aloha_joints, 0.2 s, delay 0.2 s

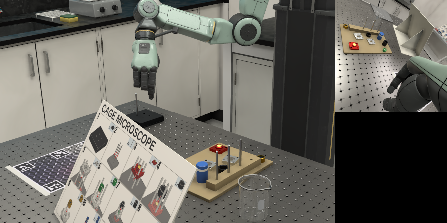R joints 33 11 99 32 -99 -68, 521 -163 143, -6 -6 -100, 73 68 -8, 4, tips 19 39 149, 21 73 150, 8 52 89, -13 49 79. Torso joints 767. Camera 1519 1018 660, -63 -69 -36, -73 68 -3
[0.580, 0.199, 1.722, 0.554, -1.736, -1.183, 0.04, 0.019, 0.039, 0.149, 0.021, 0.073, 0.150, 0.008, 0.052, 0.089, -0.013, 0.049, 0.079, 0.767]

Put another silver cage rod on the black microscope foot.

[0.388, 0.101, 1.836, 0.540, -1.641, -1.015, 0.04, 0.019, 0.038, 0.149, 0.021, 0.072, 0.150, 0.008, 0.052, 0.089, -0.013, 0.048, 0.080, 0.767]
